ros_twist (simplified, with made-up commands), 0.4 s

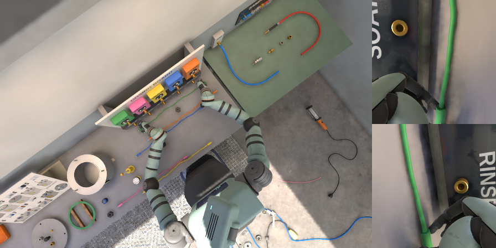R 621 -370 12, 13 -54 -83, 99 14 6, 12, tips 12 22 104, 13 57 105, 5 37 63. L 625 141 10, 14 63 -77, -99 14 -6, 13, tips 10 -22 104, 13 -57 105, 5 -37 62. Base. Camera 401 -82 1323, 6 -3 -100, -59 -80 -1

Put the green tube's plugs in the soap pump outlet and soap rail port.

right_twist: {linear: {x: 0.001, y: 0.000, z: 0.000}, angular: {x: 0.00, y: 0.00, z: 0.00}}
right_gripper: {position: 0.007}
right_thumb: {thumb_x: 0.000, thumb_y: 0.014, thumb_z: -0.001}
right_index: {index_x: 0.000, index_y: -0.010, index_z: 0.000}
right_middle: {middle_x: 0.000, middle_y: 0.000, middle_z: 0.000}
left_twist: {linear: {x: 0.002, y: 0.000, z: 0.000}, angular: {x: 0.00, y: 0.00, z: 0.00}}
left_gripper: {position: 0.000}
left_thumb: {thumb_x: 0.001, thumb_y: -0.017, thumb_z: 0.000}
left_index: {index_x: 0.000, index_y: 0.010, index_z: -0.001}
left_middle: {middle_x: 0.000, middle_y: 0.000, middle_z: 0.000}
cmd_vel: {linear: {x: 0.000, y: 0.000}, angular: {z: 0.000}}
